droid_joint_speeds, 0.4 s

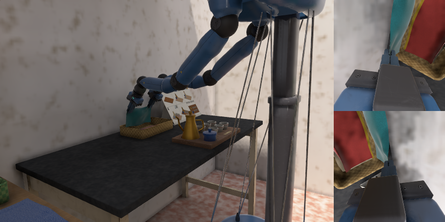R joints -10 41 54 -7 -62 -77, 780 -115 955, 56 -1 -83, 83 -2 56, 2. L joints -13 42 51 -8 -59 -76, 783 83 955, 57 -1 -82, -82 1 -57, 6. Torso joints 737. Base. Camera -391 1275 1255, 58 -79 -18, -81 -59 -3

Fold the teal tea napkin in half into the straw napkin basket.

[-0.02, -0.08, 0.00, 0.00, -0.02, 0.04, 1.00, 0.00, -0.02, -0.16, 0.02, 0.10, -0.01, 0.92, 0.000, 0.000, 0.000, 0.000]
